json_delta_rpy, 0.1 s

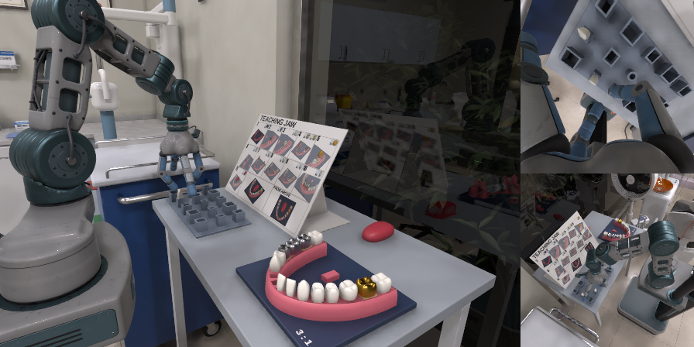R 359 319 84, 0 0 -100, -5 -100 0, 160, tips 0 -126 136, 22 0 158, 0 125 137, -22 0 158. Base. Camera 142 -542 383, 46 83 -30, 87 -49 0

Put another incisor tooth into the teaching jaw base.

{"arm": {"position": {"x": -0.6, "y": 8.7, "z": -5.9}, "rotation": {"roll": 0.0, "pitch": 0.0, "yaw": -0.2}}}
